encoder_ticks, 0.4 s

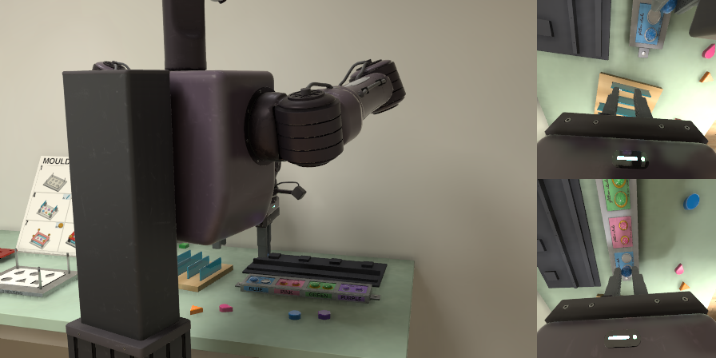R joints 102 4 -109 103 -69 8 84, 374 46 96, 0 0 -100, -97 -26 0, 19. L joints 111 46 -123 125 -68 2 91, 379 181 96, 0 0 -100, -97 -26 0, 26. Torso joints 718. Base. Camera -705 -617 497, 84 51 -18, 51 -86 -1
3213,2091,806,3220,1258,2134,2999,19,3313,2567,652,3469,1279,2071,3080,26,718,0,0,2048

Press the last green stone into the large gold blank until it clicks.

3172,2081,772,3196,1285,2095,2983,16,3313,2567,652,3469,1279,2071,3080,26,718,0,0,2048
